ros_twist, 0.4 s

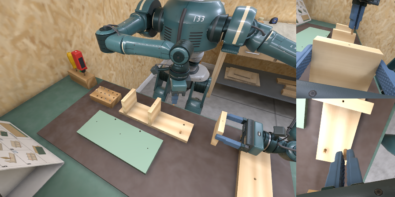R 359 83 1016, -1 -1 -100, -88 -47 1, 6. L 375 278 991, 3 -100 -1, -100 -3 0, 100. Base. Camera 769 206 1429, -61 -37 -70, -50 86 -2

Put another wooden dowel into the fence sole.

right_twist: {linear: {x: -0.011, y: 0.131, z: -0.117}, angular: {x: -0.02, y: 0.00, z: 0.15}}
right_gripper: {position: 0.000}
left_twist: {linear: {x: 0.000, y: 0.000, z: 0.000}, angular: {x: 0.00, y: 0.00, z: 0.00}}
left_gripper: {position: 0.086}
cmd_vel: {linear: {x: 0.000, y: 0.000}, angular: {z: 0.000}}
